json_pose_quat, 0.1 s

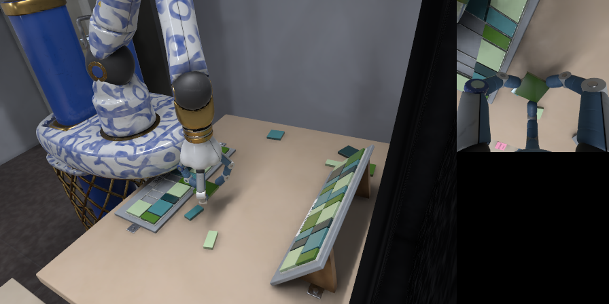R 331 -50 47, -6 1 -100, 100 1 -6, 46, tips 0 -30 136, 28 15 134, -27 14 134. Base. Camera 723 -474 523, -50 67 -55, 84 53 -12
{"arm": {"position": [0.331, -0.050, 0.047], "rotation": [0.025, -0.704, -0.709, 0.021], "gripper": 0.046, "thumb": [0.000, -0.030, 0.136], "index": [0.028, 0.015, 0.134], "middle": [-0.027, 0.014, 0.134]}, "base": [0.000, 0.000, 0.000]}

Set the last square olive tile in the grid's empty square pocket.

{"arm": {"position": [0.330, -0.050, 0.047], "gripper": 0.031, "thumb": [0.000, -0.028, 0.135], "index": [0.018, 0.013, 0.131], "middle": [-0.018, 0.013, 0.131]}, "base": [-0.025, -0.001, 0.000]}
